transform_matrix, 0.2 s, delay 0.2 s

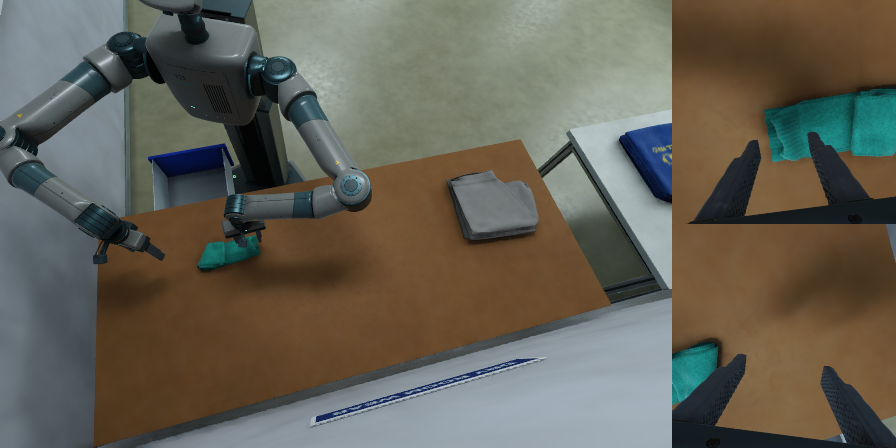R 618 -108 963, 0 0 -100, -10 -100 0, 90. L 492 188 889, 3 -6 -100, 47 -88 7, 57. Base. Camera 847 528 2034, -39 -4 -92, -18 98 4
right matrix: 0.995 -0.098 -0.003 0.618 -0.098 -0.995 0.003 -0.108 -0.004 -0.002 -1.000 0.963; gripper: 0.090
left matrix: 0.881 0.472 0.034 0.492 0.473 -0.879 -0.059 0.188 0.002 0.068 -0.998 0.889; gripper: 0.057
base: 0.000 0.000 0.000

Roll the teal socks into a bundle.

right matrix: 0.997 -0.081 -0.004 0.619 -0.081 -0.997 0.000 -0.119 -0.004 0.000 -1.000 0.965; gripper: 0.093
left matrix: 0.875 0.483 0.039 0.491 0.485 -0.872 -0.070 0.190 0.000 0.080 -0.997 0.877; gripper: 0.054
